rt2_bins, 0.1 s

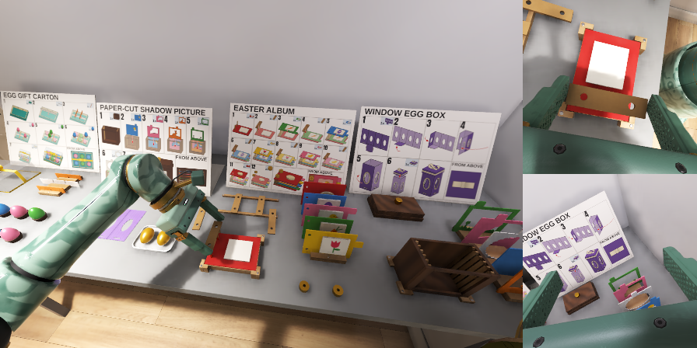R 131 -634 430, 62 -62 -48, -73 -67 -8, 110. L 484 -31 97, -30 -51 -80, -87 49 1, 85. Base. Head -22 39. Camera 178 -32 508, 72 -29 -63, -38 -93 0

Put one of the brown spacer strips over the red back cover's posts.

0 128 128 128 128 128 128 0 128 128 126 128 128 128 81 128 128 128 128 128
